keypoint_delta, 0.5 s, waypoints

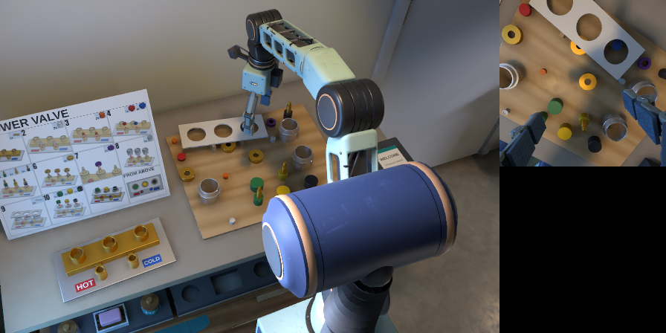R 68 992 935, 0 100 0, 37 0 93, 106. Base. Camera 1193, 4 79 61, 100 -5 0

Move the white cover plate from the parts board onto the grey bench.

R414594578562500494436498511 B500500500
